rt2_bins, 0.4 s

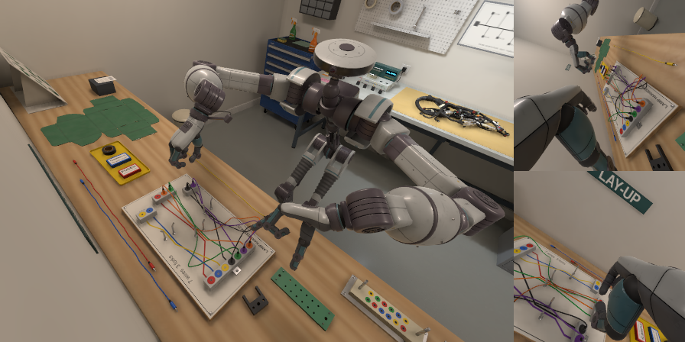R 801 -169 210, 4 0 -100, 100 0 4, 6, tips 24 40 133, 26 78 135, 8 54 93. L 824 260 225, 60 -10 -79, 0 99 -13, 84, tips 22 14 152, 22 -128 153, 9 -54 93. Base. Camera 1136 402 777, -59 -45 -67, -68 73 11

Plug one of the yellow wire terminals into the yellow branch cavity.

0 115 129 122 128 128 128 239 129 128 128 128 130 128 128 128 128 119 115 128 128 128 128 101 128 119 128 128 134 129 128 128 128 128 128 128
